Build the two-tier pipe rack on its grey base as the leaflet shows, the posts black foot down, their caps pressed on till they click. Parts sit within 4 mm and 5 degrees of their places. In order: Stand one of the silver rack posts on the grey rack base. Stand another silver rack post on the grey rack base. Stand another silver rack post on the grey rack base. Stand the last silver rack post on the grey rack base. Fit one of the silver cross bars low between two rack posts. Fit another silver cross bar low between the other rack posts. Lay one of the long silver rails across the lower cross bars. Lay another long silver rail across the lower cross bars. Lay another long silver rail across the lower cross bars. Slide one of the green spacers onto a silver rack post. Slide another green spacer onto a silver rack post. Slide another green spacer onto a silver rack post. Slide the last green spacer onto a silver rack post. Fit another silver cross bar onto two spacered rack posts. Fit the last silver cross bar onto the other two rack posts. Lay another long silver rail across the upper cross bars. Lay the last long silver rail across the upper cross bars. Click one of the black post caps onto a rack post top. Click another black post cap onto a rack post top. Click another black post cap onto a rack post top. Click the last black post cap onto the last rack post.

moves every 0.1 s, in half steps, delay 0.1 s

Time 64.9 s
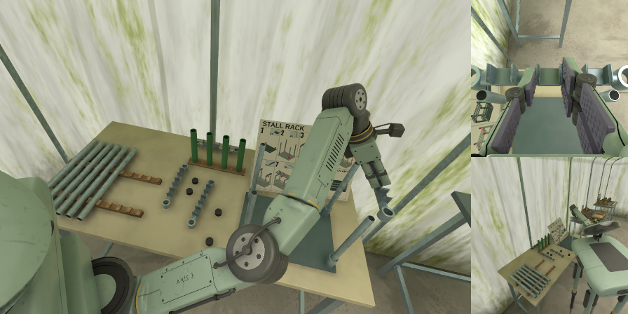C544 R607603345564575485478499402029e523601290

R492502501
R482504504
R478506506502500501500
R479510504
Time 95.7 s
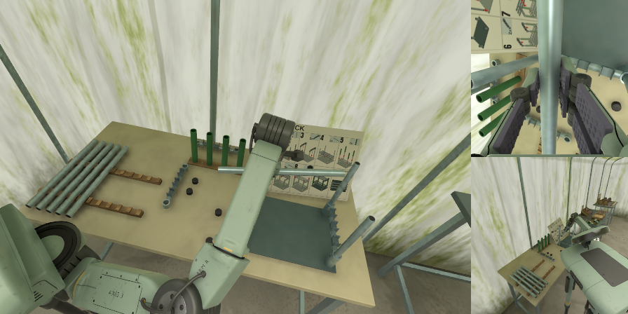C544 R541625363512590541496542409020e493617272

R564582505526514505500
R551592515528508501500
R539596523529502499500
R531588525525500497500
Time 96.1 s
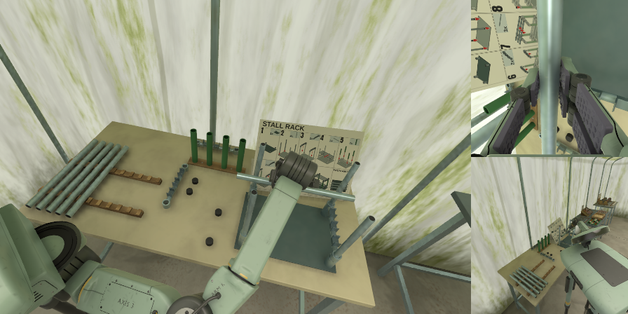C544 R554642364512583555484556419020e497632268

R521568519518500497500
R512542513510500497500
R505518506
hold
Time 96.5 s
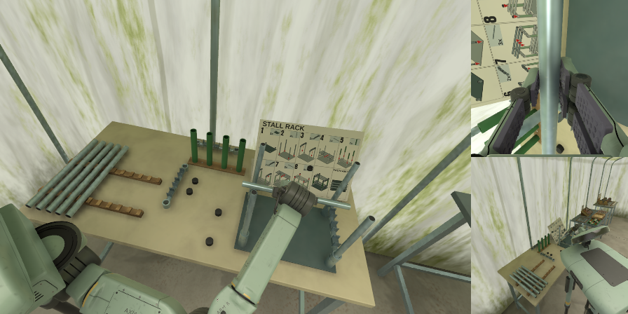C544 R560657368513575565484567427020e497647265

R500498500502500499500
hold
hold
hold
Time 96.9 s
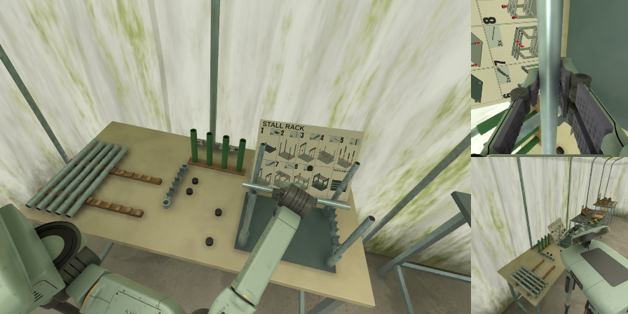C544 R560658369514574566485568428020e497648265

hold
R497500500
hold
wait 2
R502508499499500498500
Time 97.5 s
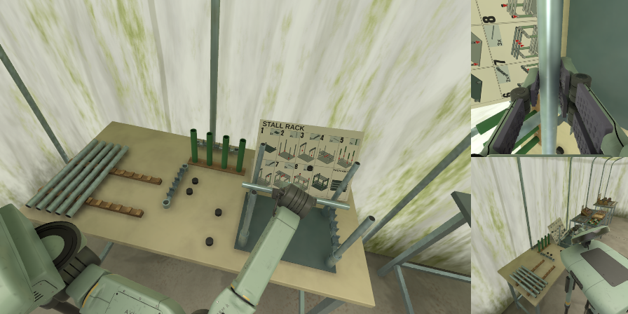C544 R560658369513574566485568428020e497648265

R503518500
R503524500
R503524500
R502522499
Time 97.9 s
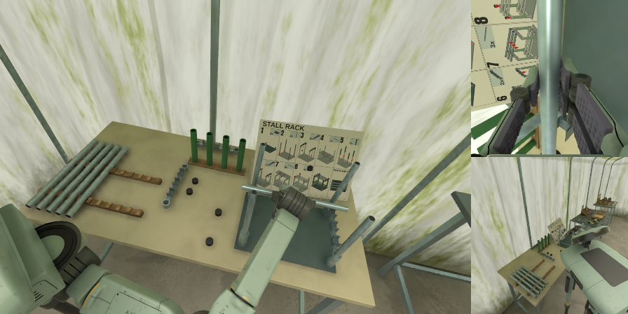C544 R560662369514574566485567428020e497649264

R502522499e498518497
R500522500e499520498
R500520500
R500516500
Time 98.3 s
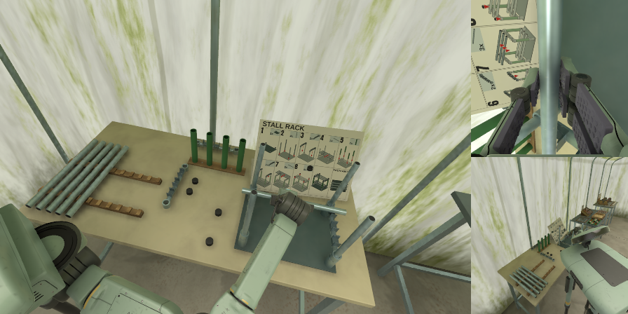C544 R560667369514574566485567428020e497653264

R500514500
hold
R500504500499500498500
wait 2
R500506500499500498511
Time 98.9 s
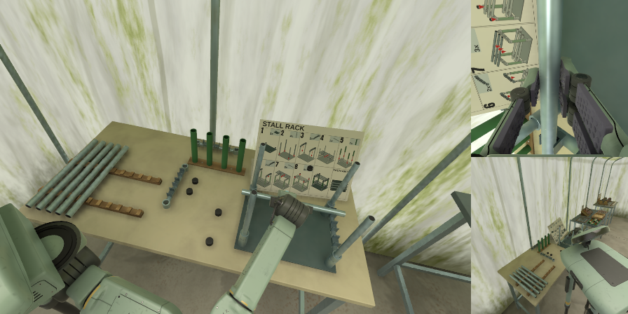C544 R560669369514574566485568428020e497655264

hold
R500504500
hold
hold
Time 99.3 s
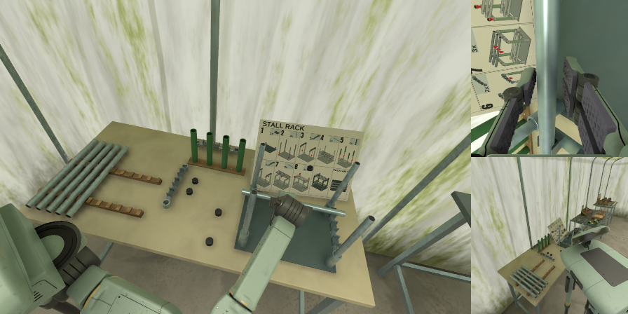C544 R560670369514574566485567428032e497655263

hold
R499494496
R498482487
R493464473501500502500
R490448460500498503500
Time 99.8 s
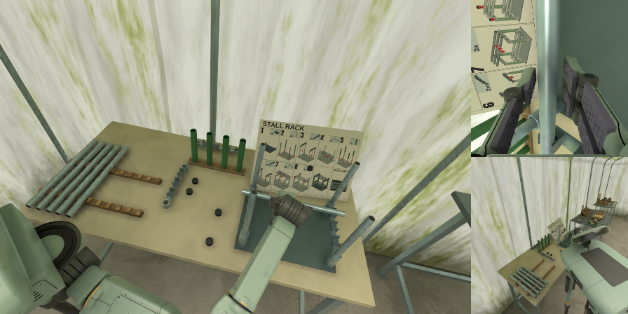C544 R560668368515574566485567428032e496654263

R486434461495492506500
R477420475487482512500
R466408490482474516500
R457408499479472515500
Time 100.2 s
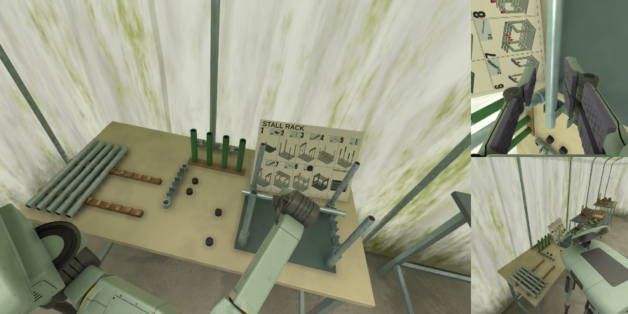C544 R557654360507577563486564424032e496645262

R446414505478470514500
R436420510478468511500
R426430517480468507500
R415438526481468504500
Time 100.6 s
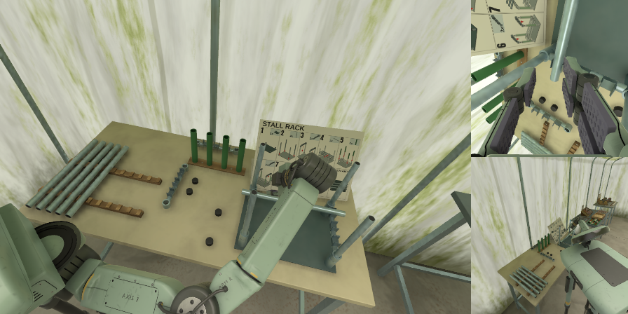C544 R546636361487585550498551414032e498628275

R409452528484468502500
R401460531486468498500
R401474531486470495500
R398484533488472494500
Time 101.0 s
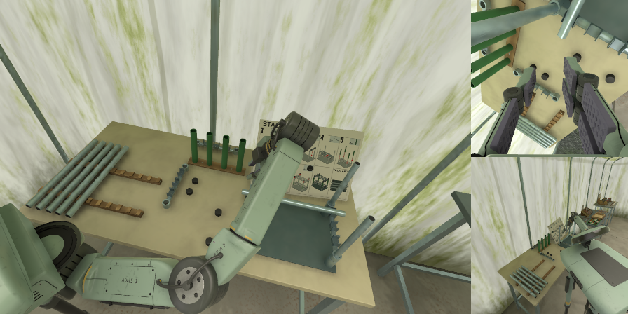C544 R527625366476591535519540410032e497619284

R399494532492474493500
R395500530494474492500
R397506529496474491500e500496517
R395510530494474489500e500496520
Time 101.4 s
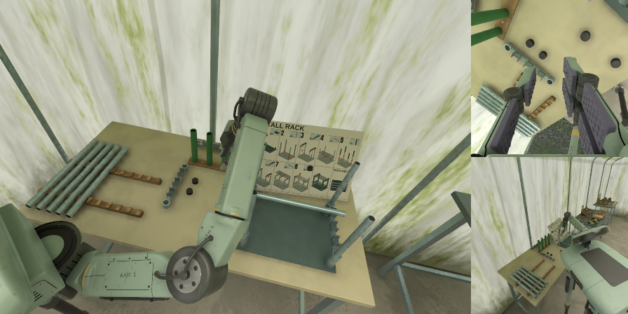C544 R505623373476594524539532413032e496615287

R396516527496476491500
R396520524497478490500
R398524523497478490500
R398528523497478490500
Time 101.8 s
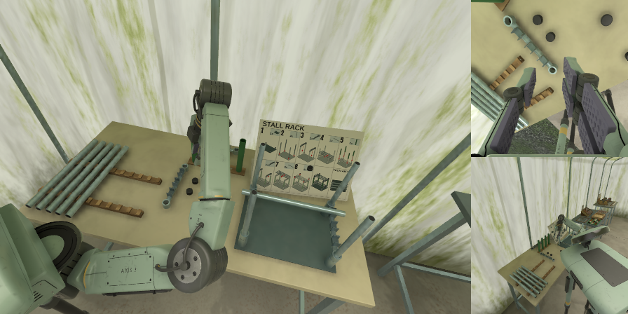C544 R482626378481597517556525421032e495613291

R397532521498478491500
R399532518500478490500
R400534516500480490500
R402536515500480490500
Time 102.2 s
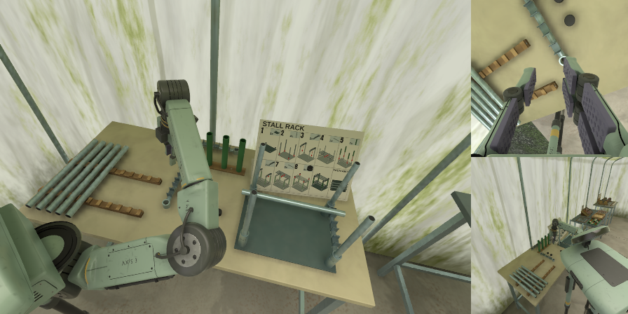C544 R460632383487598512570518431032e494610298

R399540515498480491500e494494556
R402542512500480493500e501518576
R401544511500480493500e496516580
R403544510500482493500e486502575
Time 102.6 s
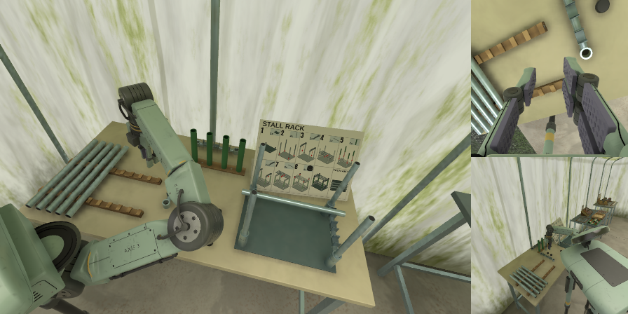C544 R439641386493599510581512442032e493609310

R402544508498482494500e482510587
R404546508498480494500e478512591
R403550507498480494500e471520599
R406548504496482495500e465524598
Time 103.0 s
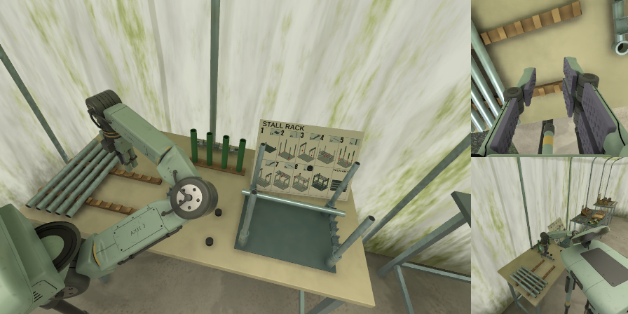C544 R418651387497600508589506454032e489611329

R404552504495480496500e454514593
R405552503496480498500e448502581
R407552502496482498500e445522588
R410552502494482499500e440542594
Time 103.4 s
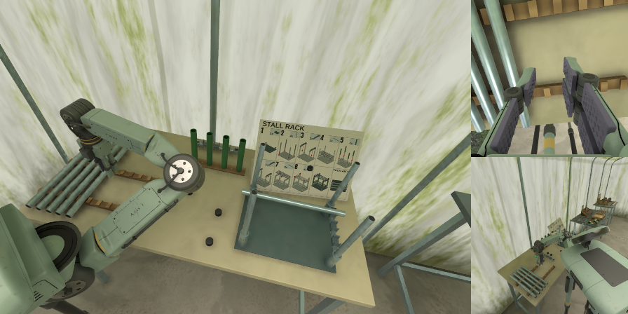C544 R398661388500600505594502467032e479613348

R424546504493484500500e447536574
R447532502496488501500e462522546
R470516500497492502500e479512523
R487506499
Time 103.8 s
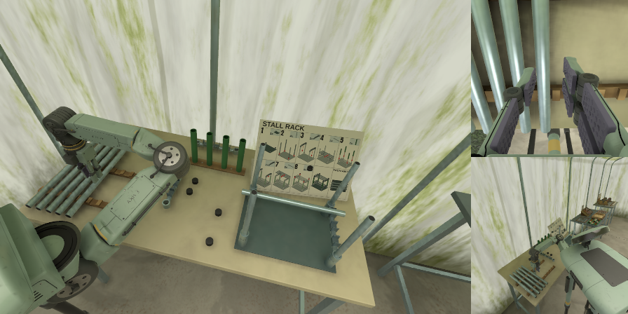C544 R381671388501600500598499478032e467620364

hold
hold
hold
R502512503
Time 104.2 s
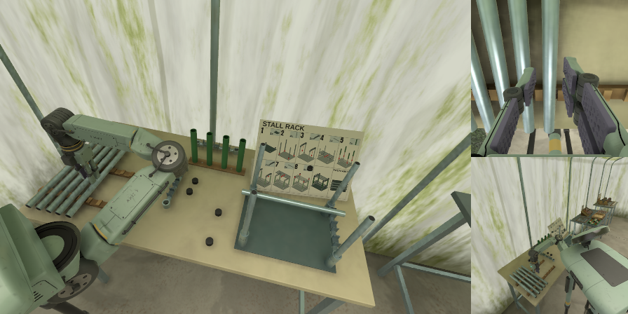C544 R380672388500600499598500480032e466620365

R504524505
R502534503502502499500
R501538502
R501538502
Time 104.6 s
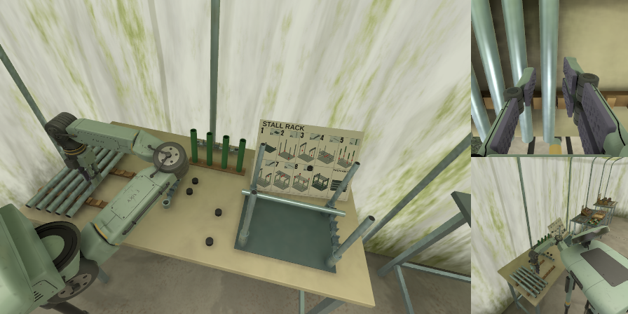C544 R380677389500600500598500479032e467622365

R501536502
R500532500
R499524498
R500514500
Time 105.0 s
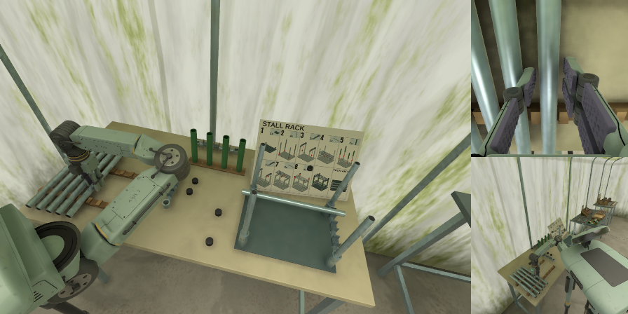C544 R380685389500600500598500479032e467625366

hold
hold
hold
R498498501501500502489
R496500501501500502468
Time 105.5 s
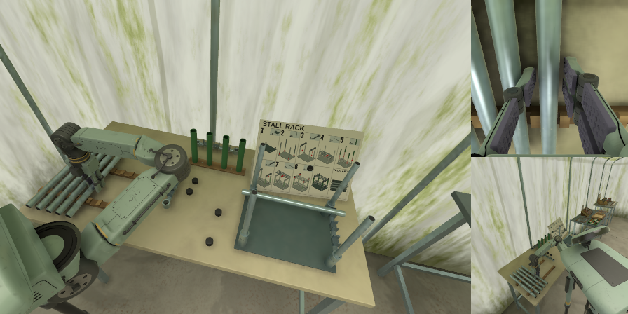C544 R380686389500600500598500479032e468626366

R496500501500500500500
hold
hold
hold
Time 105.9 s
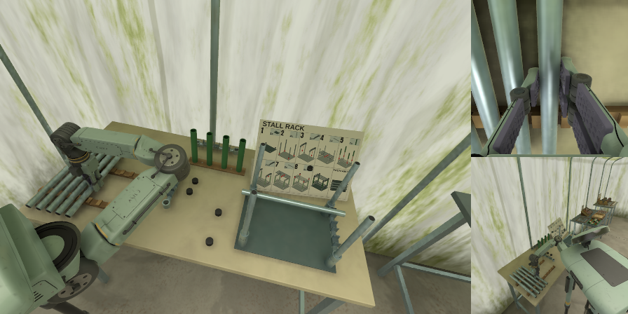C544 R380686389500600500598500479021e467626367

hold
hold
hold
R500484500
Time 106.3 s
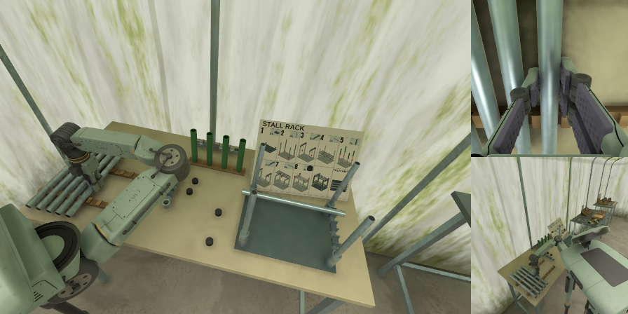C544 R380686389500600500598500479020e467626367

R500468500
R503446500
R510428497503502498500
R536422491511504494500e521462465
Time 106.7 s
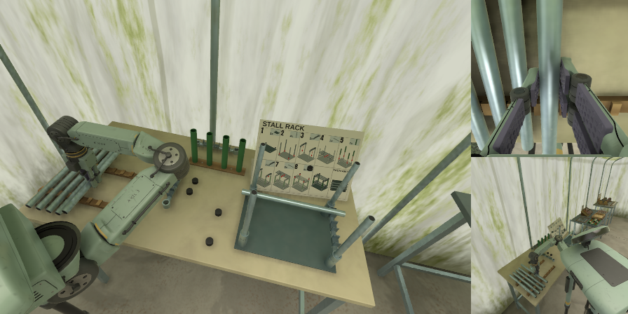C544 R380677389500600500598500478020e467623366

R563428484517508493500
R576432479517510493500
R581432478517512493500
R583432478515514494500
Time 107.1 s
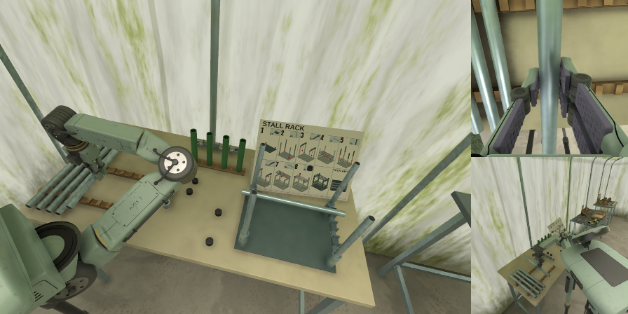C544 R393662386505599512596499473020e475615355

R585436477514516495500e549490422
R585438477512516496500e546500424
R587440476512516496500e543504424
R588440478510518497500
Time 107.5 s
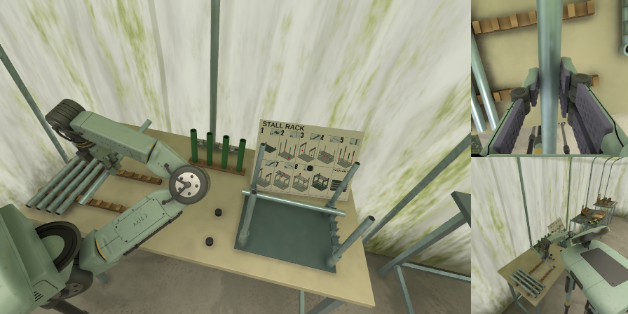C544 R411648381509597521592500462020e485613338

R591442478510518500500e534496405
R591444478508518501500e526490394
R592444477508520501500e519486384
R591448478507522502500e512490394
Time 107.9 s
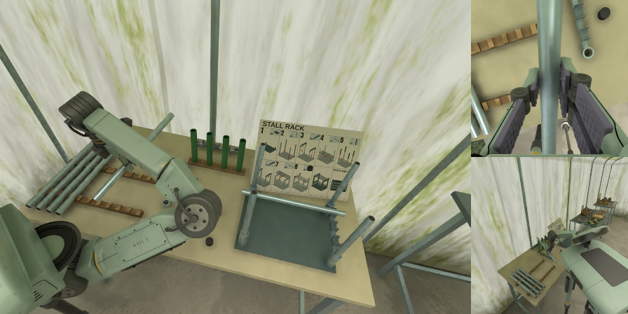C544 R431636376511596527587503450020e493613318

R592450480508522504500e508500407
R596450479506522505500e499494401
R598452478506524505500e498498412
R596456479506524508500e490494418
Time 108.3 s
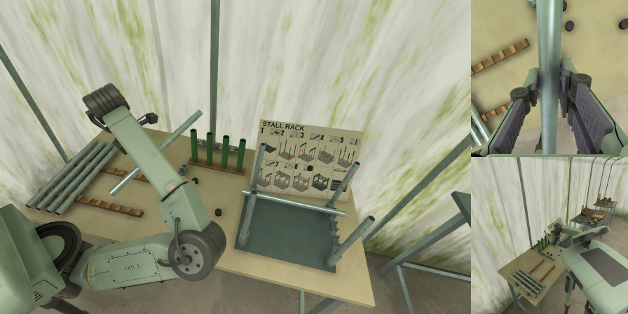C544 R451625371512595529577509437020e495612296

R596460482506524508500e485494426
R601462482506526508500e489500441
R600464484504528509500
R603468484504528512500e489494461
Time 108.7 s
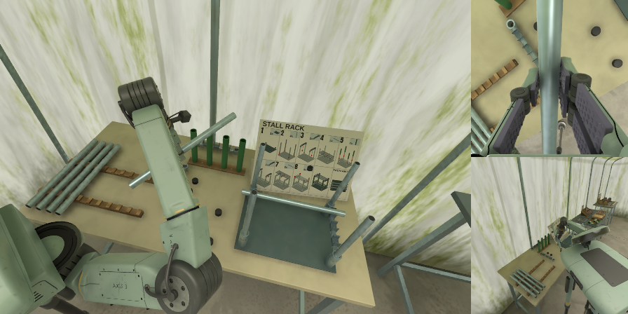C544 R472617367511595531564517425020e493611281

R603472484504528512500e482486459
R603476484506528511500e487490472
R603482489504530512500
R606490489503532515500
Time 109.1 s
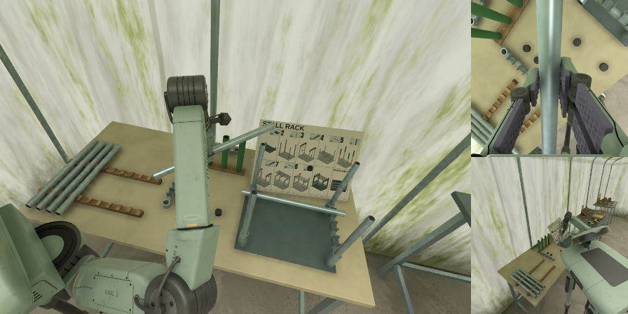C544 R494611364507595531544525414020e490610274

R607496491505532516500
R606506492505530514500
R605516495505530514500
R601528495505530514500
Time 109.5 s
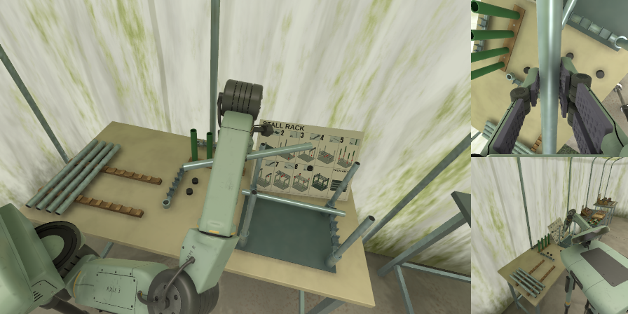C544 R516612361502594533520532407020e491611275

R599538496507530512500
R592552497507528510500
R586566496509526508500
R575576494508522504500
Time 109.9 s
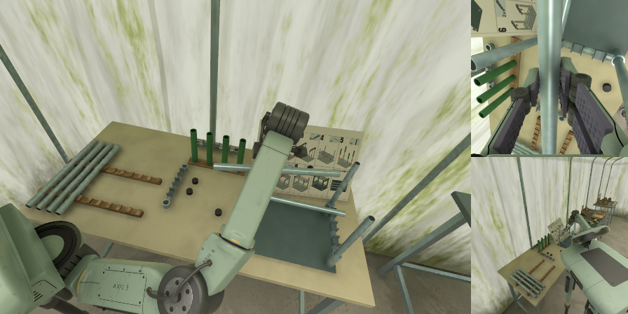C544 R537621360500593537497537407020e494615278

R567584493507518502500
R556590491507516500500
R546592491508514497500e509568468
R538596487508510494500
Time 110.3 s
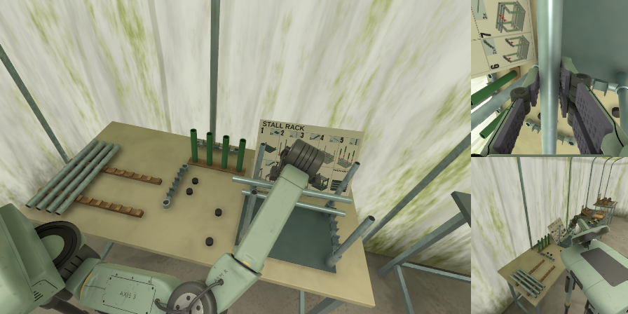C544 R551639358504591542484542410020e497626274

R531592485508508494500
R521568487506506495500
R511546492
R505520496500500497500
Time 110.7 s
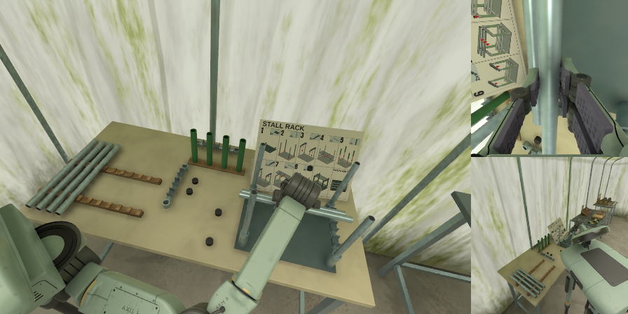C544 R557657355509588546481547414020e497640266

R500504500500500497500
hold
hold
R502508499
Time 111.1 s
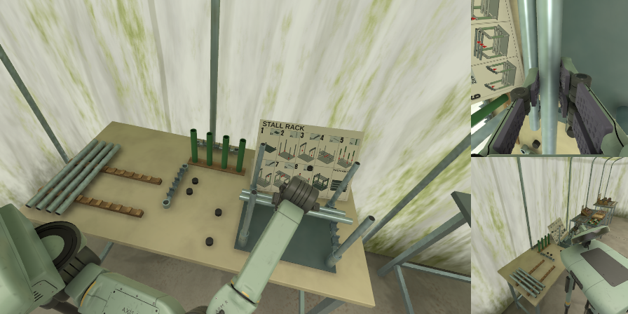C544 R557658355510588546481547414020e497642265

R503520500
R503526500
R503524500
R503520500
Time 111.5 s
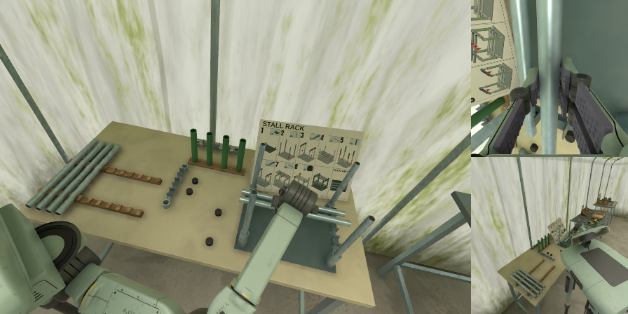C544 R558663355510588546481547414020e497644264

R500520500
R500520500
R500520500
R500516500499500498500
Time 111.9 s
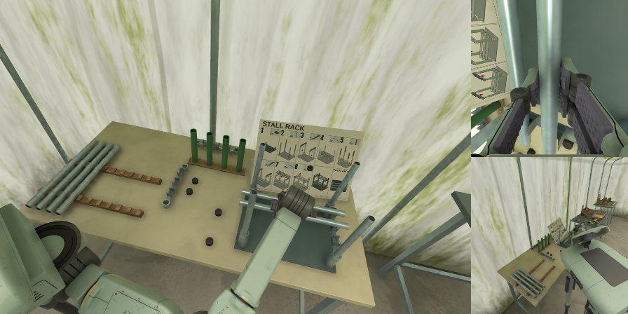C544 R558667355510588546481547414020e497646264

R500512500
R500506500
hold
hold
R500506500500500500511
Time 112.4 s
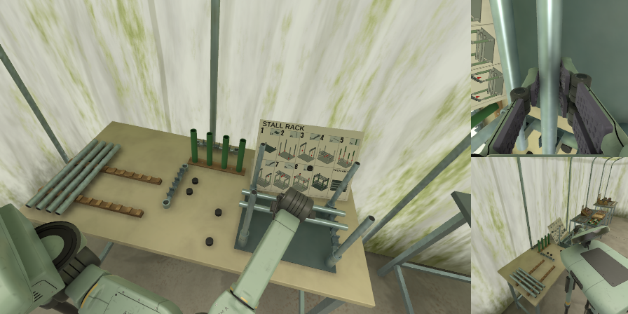C544 R558669355510588546481547414020e497648263

hold
hold
hold
hold
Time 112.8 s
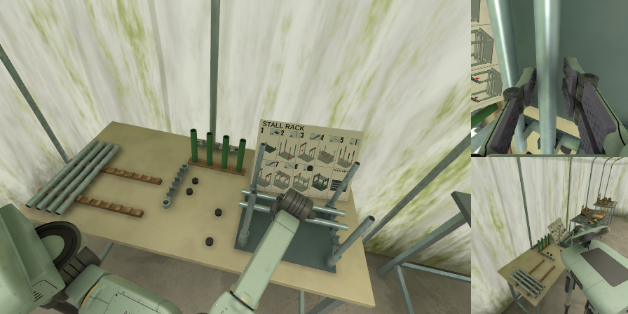C544 R558670355510588546481547414032e497648263

hold
R499492496
R497478490
R496458481
R494440475
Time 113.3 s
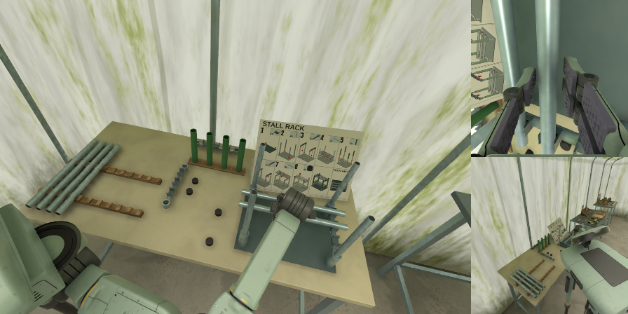C544 R558667354510588546481547414032e496647263

R485426483495492504500
R476414508491480512500
R461408531487472517500
R446412542486468518500
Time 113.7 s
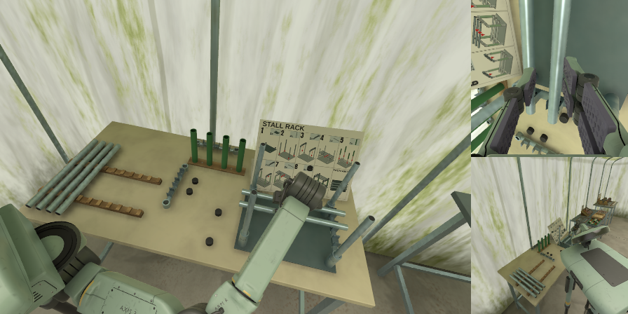C544 R554650353502590543487543411032e497638266

R433420544488466514500e502426573
R425434543491468512500e496440555
R414444541493468510500e496456545
R410456539494468509500
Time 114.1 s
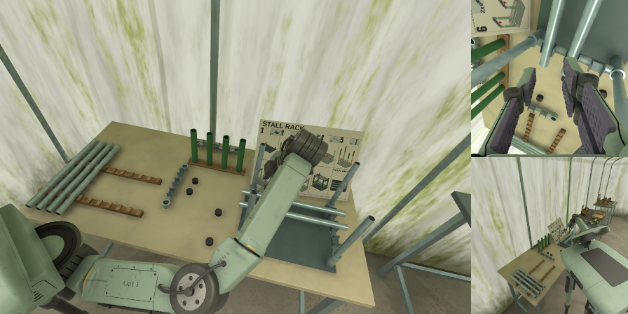C544 R539634362483593534505535407032e498623281

R401464538496468505500
R398472533500472503500
R395478530501472502500
R393484527503472500500
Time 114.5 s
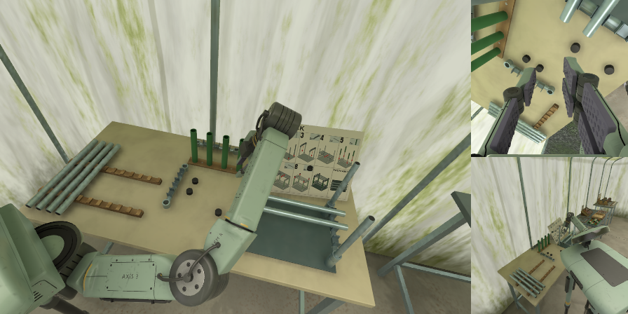C544 R518627369474593527525533409032e497618286

R391490523503472498500
R393494519505474496500
R389498517504474495500
R391504513504474495500
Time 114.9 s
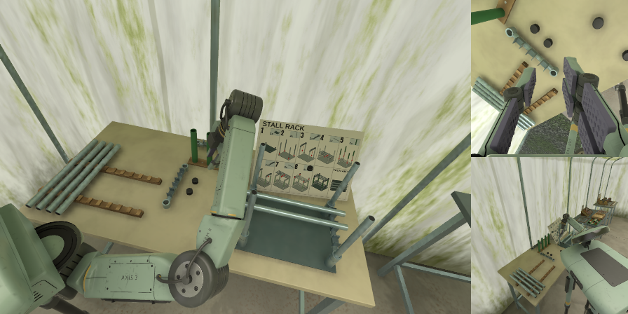C544 R495625374472593523544534417032e497618286

R389508512505474494500
R391512511504476492500
R393516509501476492500
R390522509501476492500e501496529
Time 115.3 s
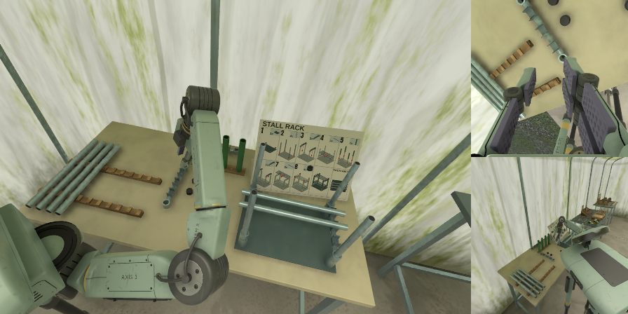C544 R471626376474594520560533427032e496617287

R391526511503476490500
R393530509501478492500e503500548
R396532510500478490500e502498556
R397536511500478490500
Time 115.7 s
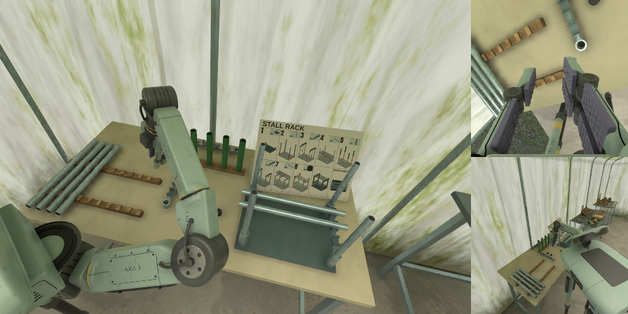C544 R448632378478596516574528439032e496615294

R398538513498480491500
R398542513498480491500e485478568
R401544514498482491500e484492586
R401546514496482491500e483510609
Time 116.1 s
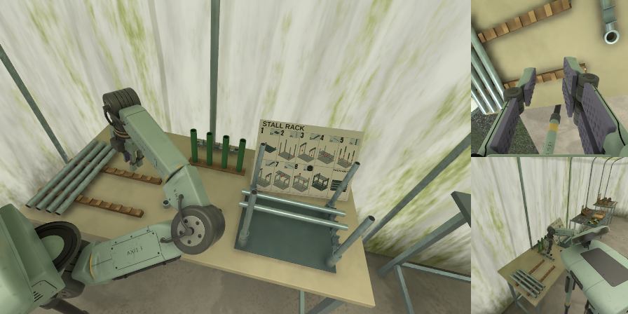C544 R426641380484598512585520451032e494611308

R405548516497482492500e477522621
R403550517497482492500e466518619
R403552517496484491500e453506612
R406552517496486491500e445514610
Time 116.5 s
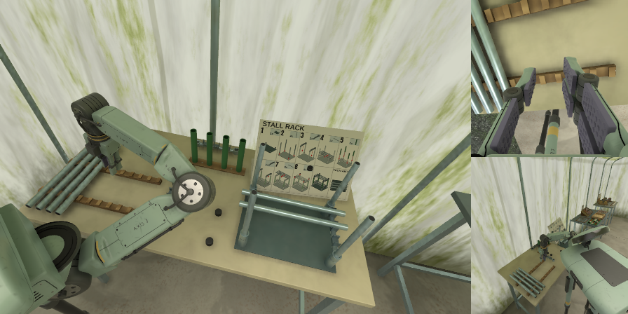C544 R405651384489599507592513462032e489613332

R407552519497486492500e437514603
R405556520497484492500e428510598
R410554519497486492500e425528597
R413554520495488494500e420532591
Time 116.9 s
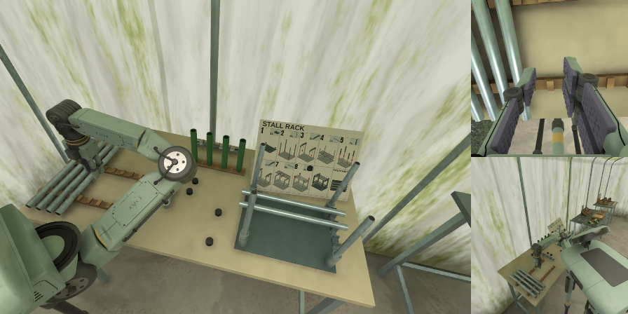C544 R385663387496600503596505472032e474615355

R423550517495490494500e427520569
R447534512499492496500
R472516509502496499500
R491506504500498500500
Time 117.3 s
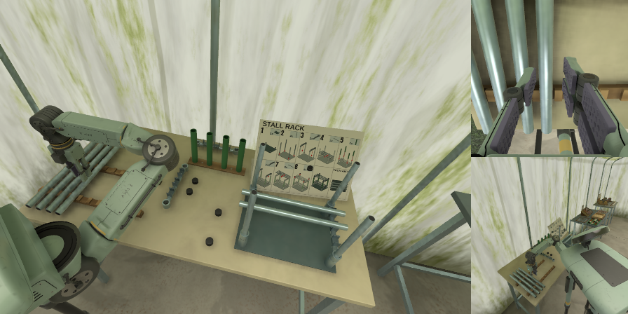C544 R371672390501600500598499479032e459620370

R498502501
hold
hold
R503510500501500502500
R504522502
